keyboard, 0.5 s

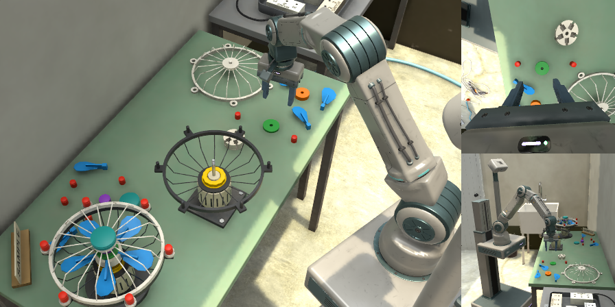R 125 1073 1081, 0 100 0, -91 0 41, 61. Base. Camera 1199, 0 77 64, 100 0 0

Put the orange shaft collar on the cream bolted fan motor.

> d60 f52 w91 q15
